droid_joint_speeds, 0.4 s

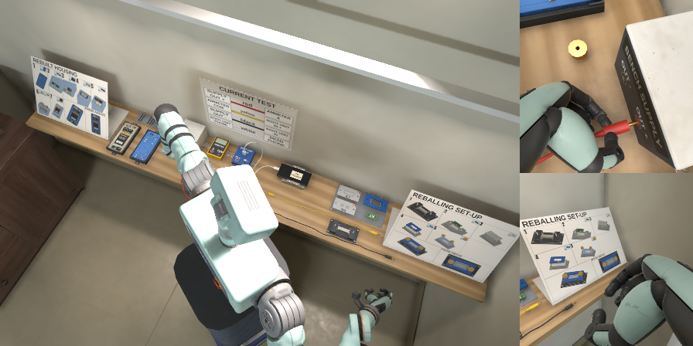R joints -27 58 9 137 50 -51 94, 345 -327 264, 39 57 -72, 85 -52 5, 10, tips 15 23 90, 15 56 92, 5 37 62. L joints 16 90 -109 86 -51 -26 -46, 112 645 20, 76 -8 -65, 52 -54 67, 2, tips 14 -28 90, 16 -47 91, 5 -38 54. Torso joints 442. Base. Camera -143 -327 1592, 27 39 -88, 84 -54 1

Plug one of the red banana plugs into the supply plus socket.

[0.01, 0.00, 0.00, 0.00, 0.00, -0.01, 0.00, 0.87, 0.000, 0.000, 0.000, 0.000, 0.000, 0.000, 0.000, 0.000, 0.000, 0.04, 0.00, 0.02, -0.05, -0.06, 0.09, 0.02, 1.00, 0.000, -0.003, -0.004, 0.000, 0.004, -0.004, 0.000, 0.000, 0.000, 0.000, 0.000, 0.000, 0.002]
